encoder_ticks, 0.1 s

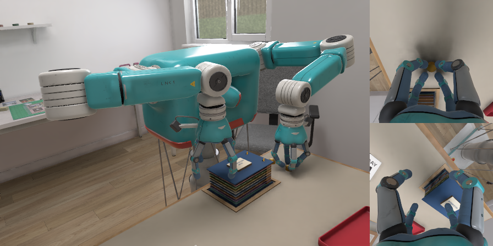R joints 83 77 -68 131 101 -88 -18, 346 -259 970, 0 0 -100, -1 100 0, 95, tips 0 -56 123, 52 0 123, 0 53 123, -52 0 123. L joints 97 25 -87 97 -85 76 136, 389 -4 888, 1 0 -100, 71 71 1, 24, tips 0 19 121, 18 0 122, 0 -18 122, -19 0 122. Torso joints 402. Base. Camera 780 -653 1308, -76 55 -36, 61 79 -8
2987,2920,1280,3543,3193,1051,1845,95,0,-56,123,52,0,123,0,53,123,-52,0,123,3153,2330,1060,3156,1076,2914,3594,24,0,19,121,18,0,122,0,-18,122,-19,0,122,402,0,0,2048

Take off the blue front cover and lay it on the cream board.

3013,2853,1280,3534,3196,1038,1907,79,0,-49,123,40,0,123,0,41,123,-40,0,123,3166,2339,1072,3163,1092,2926,3595,67,0,43,123,43,0,123,0,-43,123,-43,0,124,402,0,0,2048
